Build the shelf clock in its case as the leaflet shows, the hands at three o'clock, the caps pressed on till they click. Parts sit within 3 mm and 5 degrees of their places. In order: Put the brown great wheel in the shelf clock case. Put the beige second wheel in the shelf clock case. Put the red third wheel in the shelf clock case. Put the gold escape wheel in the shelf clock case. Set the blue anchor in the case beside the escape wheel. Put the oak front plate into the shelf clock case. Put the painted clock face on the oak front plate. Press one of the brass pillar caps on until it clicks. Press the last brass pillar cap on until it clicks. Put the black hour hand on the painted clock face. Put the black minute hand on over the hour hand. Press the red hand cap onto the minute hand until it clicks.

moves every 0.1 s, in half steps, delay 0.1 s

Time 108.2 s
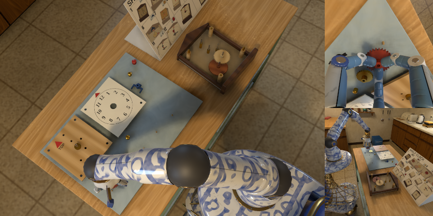C569 R448787292499600501404498529010t500486631i511506632m489506632e512674281

R524420534
R541434557498500499500
R553456573
R561476582
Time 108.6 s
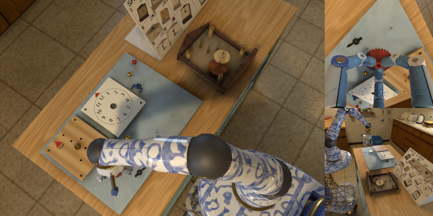C569 R456773303498600500404499529010t500486631i511506632m489506631e522665286

R563488584
R564496585
R563500586
R563500586
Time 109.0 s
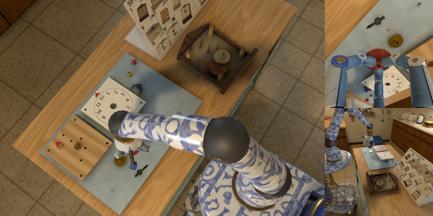C569 R470772322499600500404499529010t500486631i511506632m489506631e530661293

R564500585
R564498585
R564500585498500499500
R563500586
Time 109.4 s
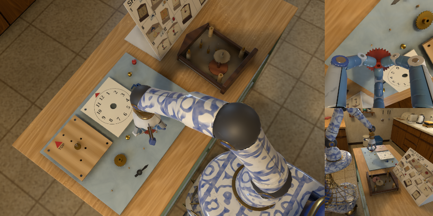C569 R485772340499600499404499529010t500486631i511506632m489506631e535659300

R563500586
R563500584i493495495m507496496
R564500585e506506529
R563498586
